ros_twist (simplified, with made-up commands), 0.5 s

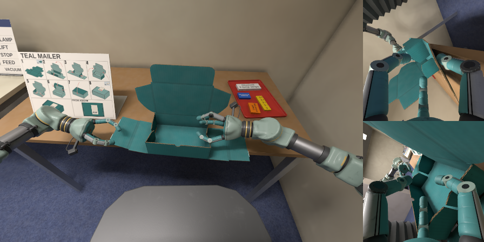R 485 -80 902, 31 93 -20, -7 -19 -98, 50, tips 0 -33 146, 29 17 147, -29 17 147. L 453 266 864, -10 -92 -37, 3 37 -93, 56, tips 0 36 147, 31 -18 147, -32 -18 147. Base. Head -1 47. Camera 98 2 1340, 68 -1 -73, -1 -100 0

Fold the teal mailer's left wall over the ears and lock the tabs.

right_twist: {linear: {x: 0.000, y: 0.000, z: 0.000}, angular: {x: 0.00, y: 0.00, z: 0.00}}
right_gripper: {position: 0.079}
right_thumb: {thumb_x: 0.000, thumb_y: 0.000, thumb_z: 0.000}
right_index: {index_x: 0.000, index_y: 0.000, index_z: 0.000}
right_middle: {middle_x: 0.000, middle_y: 0.000, middle_z: 0.000}
left_twist: {linear: {x: 0.064, y: -0.107, z: 0.139}, angular: {x: -0.27, y: 0.04, z: 0.00}}
left_gripper: {position: 0.056}
left_thumb: {thumb_x: 0.000, thumb_y: 0.000, thumb_z: 0.000}
left_index: {index_x: 0.000, index_y: 0.000, index_z: 0.000}
left_middle: {middle_x: 0.000, middle_y: 0.000, middle_z: 0.000}
cmd_vel: {linear: {x: 0.000, y: 0.000}, angular: {z: 0.000}}
head: {pan: 0.00, tilt: 0.00}
